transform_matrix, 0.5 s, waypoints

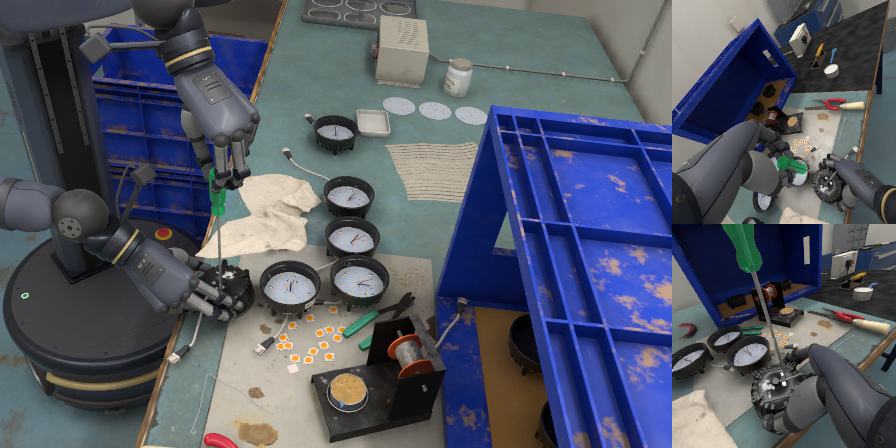R 586 -35 29, 9 70 -70, 99 -12 0, 81, tips 16 2 125, 24 98 126, 6 98 125, -9 40 62, -21 40 56. L 599 -35 250, 0 1 -100, -100 -9 0, 11, tips 15 -33 124, 24 -58 125, 6 -61 125, -10 -43 56, -22 -41 51. Camera 1139 -360 743, -52 53 -67, 65 75 9
right matrix: 0.081 0.993 0.088 0.586 0.699 -0.120 0.705 -0.035 0.710 0.004 -0.704 0.029; gripper: 0.081; thumb: 0.016 0.002 0.125; index: 0.024 0.098 0.126; middle: 0.006 0.098 0.125; ring: -0.009 0.040 0.062; little: -0.021 0.040 0.056
left matrix: 0.088 -0.996 -0.002 0.599 -0.996 -0.088 0.006 -0.035 -0.006 0.001 -1.000 0.250; gripper: 0.011; thumb: 0.015 -0.033 0.124; index: 0.024 -0.058 0.125; middle: 0.006 -0.061 0.125; ring: -0.010 -0.043 0.056; little: -0.022 -0.041 0.051

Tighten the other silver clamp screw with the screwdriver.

right matrix: 0.081 0.993 0.088 0.587 0.699 -0.119 0.705 -0.034 0.710 0.004 -0.704 0.029; gripper: 0.067; thumb: 0.015 0.011 0.125; index: 0.023 0.097 0.126; middle: 0.006 0.091 0.125; ring: -0.010 0.040 0.062; little: -0.021 0.040 0.055
left matrix: 0.093 -0.996 -0.004 0.599 -0.996 -0.093 0.005 -0.034 -0.005 0.004 -1.000 0.250; gripper: 0.000; thumb: 0.015 -0.053 0.117; index: 0.022 -0.051 0.122; middle: 0.006 -0.051 0.120; ring: -0.010 -0.042 0.056; little: -0.021 -0.040 0.052
